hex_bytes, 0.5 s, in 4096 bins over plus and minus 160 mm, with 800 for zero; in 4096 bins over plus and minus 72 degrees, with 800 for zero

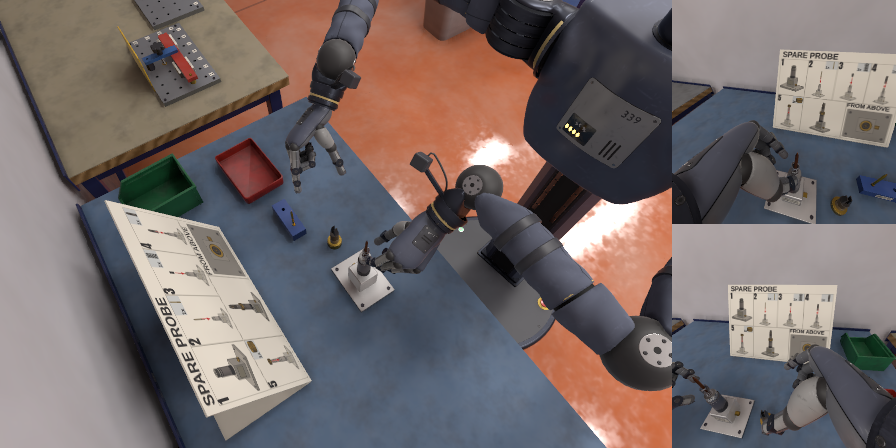R -42 696 480, 27 79 -55, -90 0 -43, 55, tips 15 -1 126, 15 94 127, 6 44 73, -10 41 65, -21 39 59. L 65 726 335, -52 82 25, 44 0 90, 15, tips 15 -26 125, 15 -67 125, 6 -44 75, -10 -40 66, -21 -39 60. Base. Camera 1723, -1 88 47, 100 1 0

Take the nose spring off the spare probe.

8527F583A80080080081D8058487FA8067C67F78008018008007F38068008008007FF7FE918800800800DA7800800800800800800800800800800800800800800800800800800
